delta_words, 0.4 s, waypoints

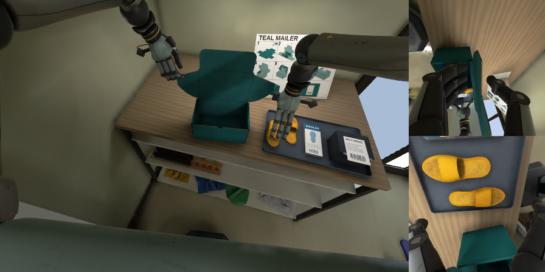R 312 556 477, -1 100 -4, -27 -4 -96, 126, tips 0 -97 130, 23 96 133, 0 96 132, -23 96 133. L -104 400 596, 39 91 14, 15 -21 97, 36, tips 0 28 145, 23 -26 147, 0 -26 147, -23 -26 147. Base. Head 6 54. Camera 1482, 0 82 58, 100 0 0

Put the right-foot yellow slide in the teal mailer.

R right 7 down 49 near 1 tipaway 0t500499500i500500500m500500500r500500500 L right 0 open 1t500500500i500500500m500500500r500500500 B500500500 E499500
